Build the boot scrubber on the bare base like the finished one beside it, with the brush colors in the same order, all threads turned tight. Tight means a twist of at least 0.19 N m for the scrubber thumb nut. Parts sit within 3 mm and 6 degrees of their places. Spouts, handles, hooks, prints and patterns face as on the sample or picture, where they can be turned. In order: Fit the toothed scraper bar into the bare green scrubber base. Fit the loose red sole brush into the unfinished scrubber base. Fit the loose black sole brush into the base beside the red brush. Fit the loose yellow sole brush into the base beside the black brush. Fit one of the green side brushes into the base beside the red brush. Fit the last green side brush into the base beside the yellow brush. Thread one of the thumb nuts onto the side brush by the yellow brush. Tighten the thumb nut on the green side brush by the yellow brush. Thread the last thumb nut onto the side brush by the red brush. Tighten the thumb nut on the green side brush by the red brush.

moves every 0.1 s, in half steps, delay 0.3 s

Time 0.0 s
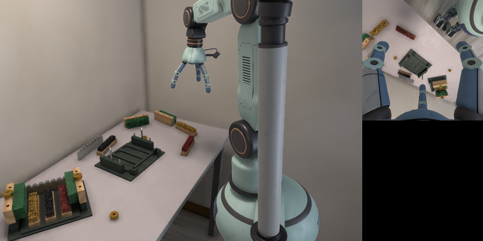C526 R514586507499600499469499405142t500418647i571541647m429541647e548506429

hold
B503502498
B510509492
B518517484
B526524477
B531528473
B533529472
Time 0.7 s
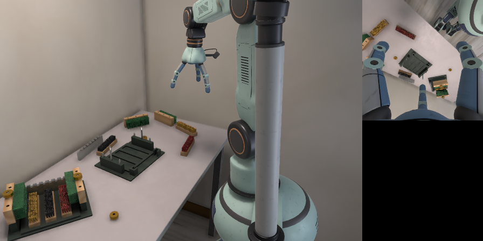C526 R511586506499600499467499406142t500418647i571541647m429541647e543506427

B530527474
B524521478
B517515485
B508507493
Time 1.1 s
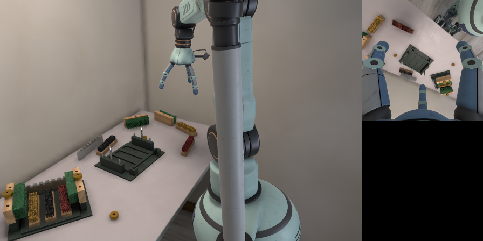C526 R501586502499600500460499408142t500418647i571541647m429541647e530506422

hold
hold
hold
hold
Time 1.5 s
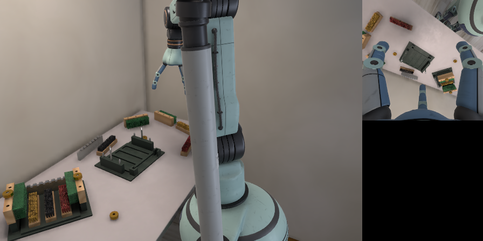C526 R496586501499600500457499410142t500418647i571541647m429541647e520506419

hold
hold
hold
R492504502500510500500t500509500i492495500m508495500
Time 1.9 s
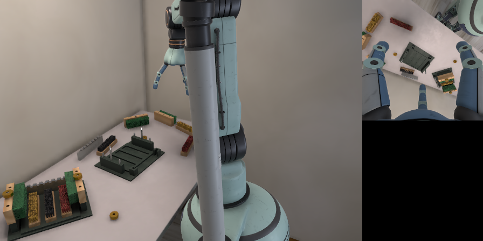C526 R497586501499600500457499410142t500418647i571541647m429541647e520506419

R481512504500522500500t500512500i490494500m510494500
R468520509500540500500t500511500i491495500m509495500
R458528511500556500500t500508499i491495499m509495499
R450534513500566500500t500506500i491495500m509495500
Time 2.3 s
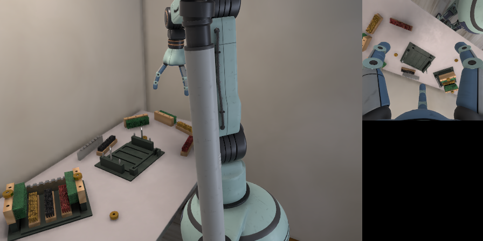C526 R495586501499600500452499412136t500424647i566538647m434538647e520506419

R447534512501568502500t500505500i491495500m509495500
R448534514501568502500t500506500i490494500m510494500
R448534514500570500500t500507500i490494500m510494500
R445534513500570500500t500508500i490494500m510494500
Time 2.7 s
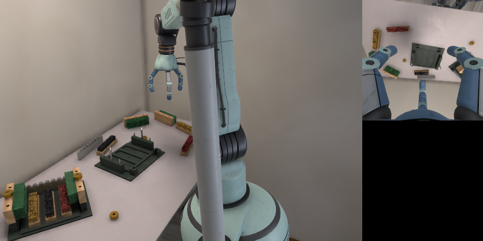C526 R486593504500600499420500440110t500435647i554531647m446531647e518506425

R447534512501568502500t500508500i490494500m510494500
R447536512501570502500t500508500i490494500m510494500
R448534514501570502500t500508500i489494500m511494500
R446534515501570502500t500509500i495498500m505498500
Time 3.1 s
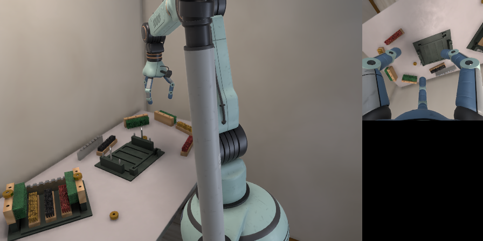C526 R474600506500600499401500488086t500444647i542524647m458524647e514508433

R447536512501568502500t500512500i495497500m505497500
R447536512501570502500t500512500
R448534514501570502500t500503499i494496498m506496498
R448534514501568502500t500513496i481489493m519489493
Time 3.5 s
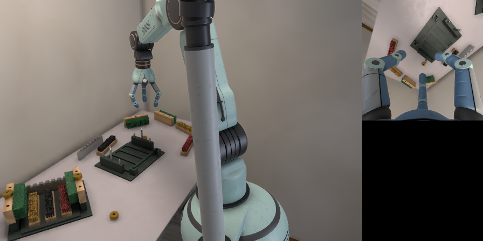C526 R461609510500600500411500546062t500457647i532519647m468519647e506512443

R448536514501568502500t500505499i495497499m505497499
R447536512501570502500t500514497i488493496m512493496
R447534512501570502500t500497502i510506503m490506503
R447536512501570502500i510506503m490506503
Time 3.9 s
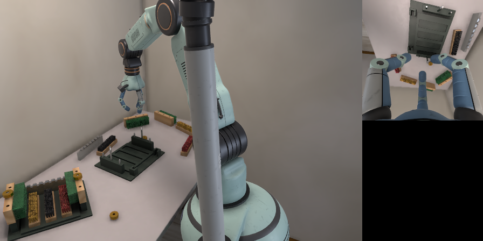C526 R451616512500600500441500580036t500468645i520511643m480511643e500516448

R450536513501568502500
R448536514501570502500
R448536514501568502500
R447536512501568502500
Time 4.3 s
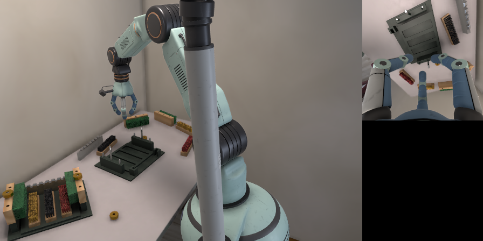C526 R439624515500600500490500599046t500468646i526515646m474515646e492522454

R447538512501570502500
R447538512501570502500
R448538514501568502500
R448538514501568502500
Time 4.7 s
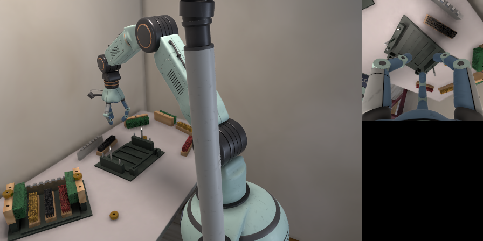C526 R426633518500600500547500588051t500466646i529517647m471517647e481533462

R447538512501570502500
R447538512501570502500
R448540514501568502500
R448542514501568502500
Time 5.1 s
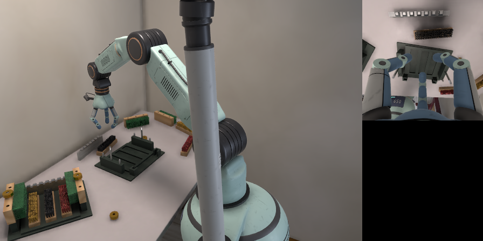C526 R416641520500600500581500558051t500466646i529517647m471517647e475541465

R447542512501570502500
R447544512501568502500
R451544512501564502500
R466536509501546502500
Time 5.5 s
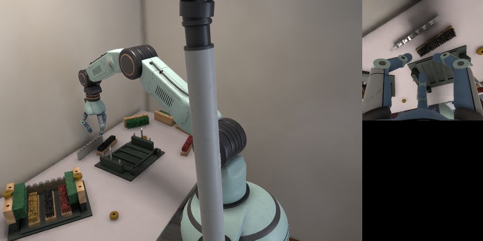C526 R405649523500600500599500510051t500466646i529517647m471517647e467554469

R480526505501526502500
R492514502500512500500
hold
hold
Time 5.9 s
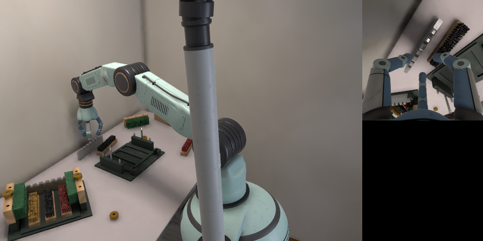C526 R395658525500600500595500470051t500466646i529517647m471517647e461570472

hold
hold
R498512504
R494526506
R494542506
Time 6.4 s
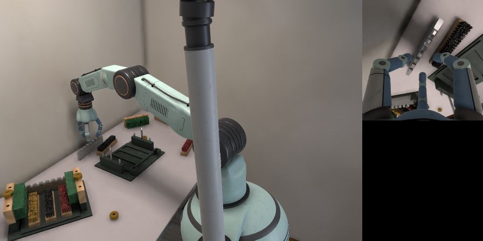C526 R395659525500600500594500467051t500466646i529517647m471517647e460573473

R497554502
R498546501
R500530500
R500514500
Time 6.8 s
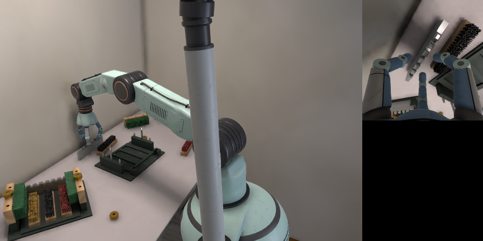C526 R394668526500600500594500467051t500466646i529517647m471517647e459580474

hold
hold
hold
hold
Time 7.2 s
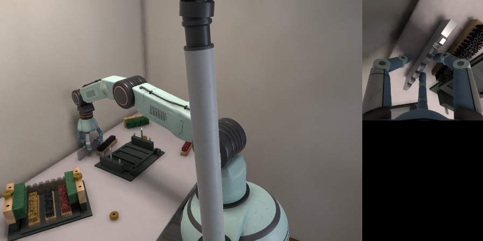C526 R394672526500600500594500467051t500466646i529517647m471517647e459583474

Rt500512500i490494500m510494500
hold
Rt500512500i489494500m511494500
Rt500512500i489494500m511494500
Rt500504499i495497498m505497498
Rt500515493i481489489m519489489
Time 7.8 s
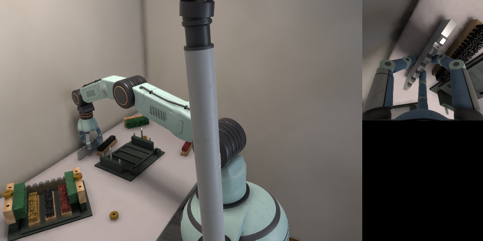C526 R394672526500600500594500467032t500477647i521512647m479512647e459582474

Rt500525484i469482476m531482476
Rt500532478i466479469m534479469
Rt500532477i474480475m526480475
Rt500531478i472480472m528480472
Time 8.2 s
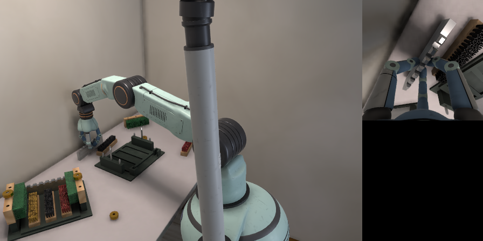C526 R394672526500600500594500467010t500485646i509507644m491507644e459582474

Rt500530479
Rt500530480
hold
hold
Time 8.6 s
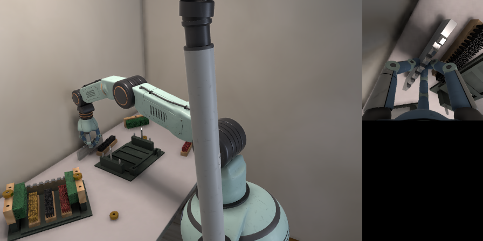C526 R394672526500600500594500467005t500486645i505507642m494507642e459583474

hold
R500496500
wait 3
R502486499
R503470498
R511446496
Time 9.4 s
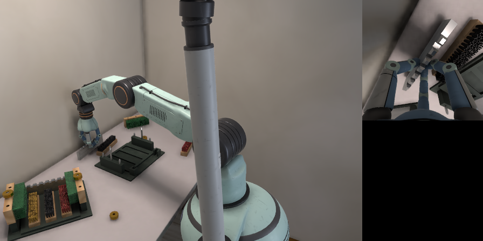C526 R394672526500600500594500467005t500486645i505507642m494507642e459582474

R521424492500502500500
R539414484501504502500i474480473
R556416477500504500500
R571424470500504500500
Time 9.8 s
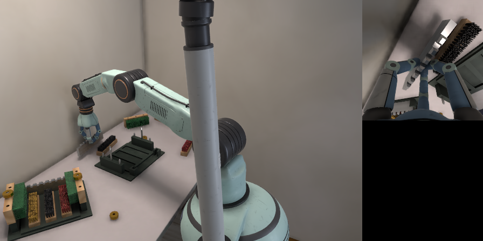C526 R395663526500600500594500467005t500486645i504507642m495507642e460576474

R579434468500506500500
R586444466500506500500
R590454464500506500500
R593464462499506498500
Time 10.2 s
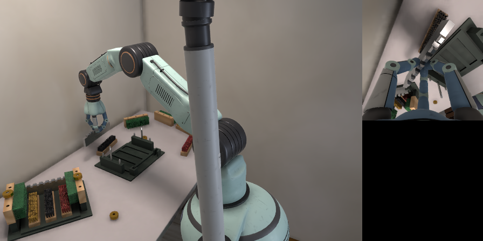C526 R410645520499600501593501463005t500486645i504507642m495507642e471546466

R596472462499506498500
R596484462500506500500
R598496461500506500500
R595510461497508499500
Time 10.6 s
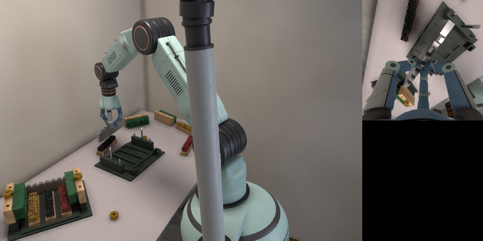C526 R431637512498600501591502459005t500486645i504507642m495507642e484529458

R592526463497508499500
R583548468500506500500
R570566473500504500500
R546574480
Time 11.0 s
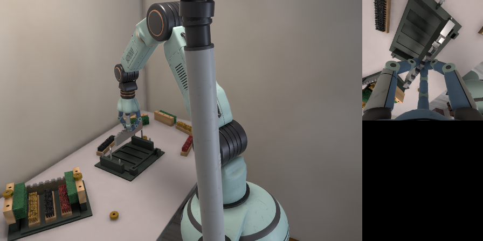C526 R449638505498600501589503454005t500486645i504507642m495507642e493521452

R528576488
R513558495
R505536497500502500500
R502514499
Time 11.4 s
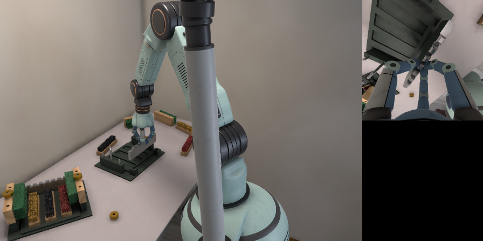C526 R463653499497600501588503452005t500486645i504507642m495507642e496520453

hold
hold
hold
hold
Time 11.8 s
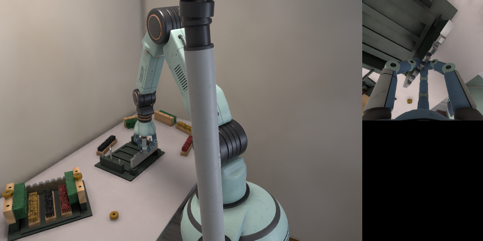C526 R464660499498600501587503451005t500486645i504507642m495507642e492524458

R500494500
R503490501499498498500
R504490500
R504490500499500498500
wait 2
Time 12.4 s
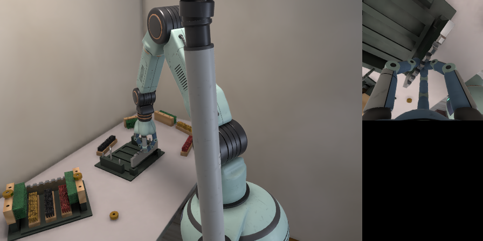C526 R465658499498600501588502452005t500486645i504507642m495507642e493524458

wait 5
R500500500
hold
hold
hold
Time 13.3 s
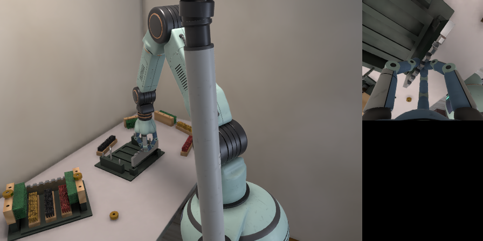C526 R465658499499600500588501452005t500486645i504507642m495507642e493523457

R502500499
R502504499498500501500
R500510500
R500514500
R499516498
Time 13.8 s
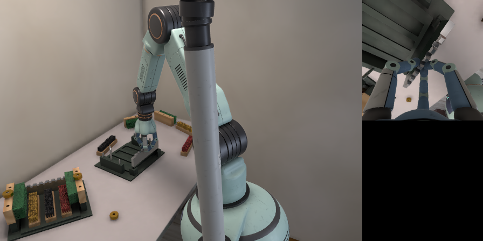C526 R465658499499600500588501452005t500486645i504507642m495507642e493523457

R499514498
hold
R500500500501500502500
hold
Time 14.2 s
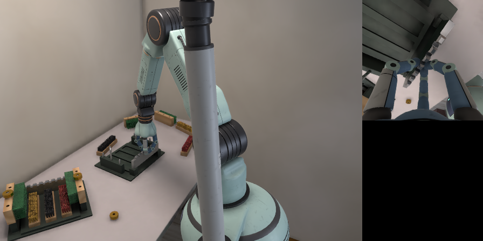C526 R465662499499600500588501452005t500486645i504507642m495507642e492526460

hold
hold
R500506500
R500514500
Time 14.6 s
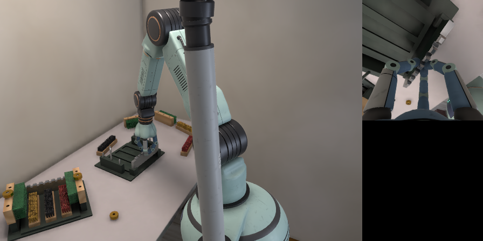C526 R465662499498600500587502452005t500486645i504507642m495507642e492526460

R500520500
R500522500
R500518500
R500512500
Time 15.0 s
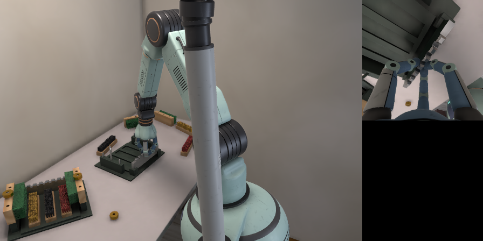C526 R465665499498600500588502452005t500486645i504507642m495507642e491527461

R500504500
hold
hold
hold
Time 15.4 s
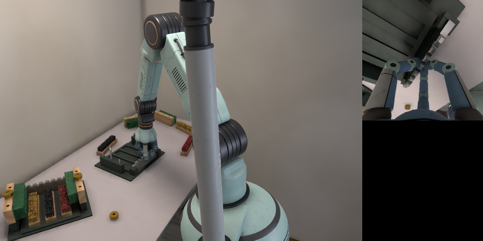C526 R465668499498600500588502452005t500486645i504507642m495507642e489529463

hold
R500504500t500516491i485489488m516489488
Rt500499500i499500500m501500500
Rt500498500i502501500m498501500
Rt500496500i503502500m497502500
Rt500492500i509504501m491504501
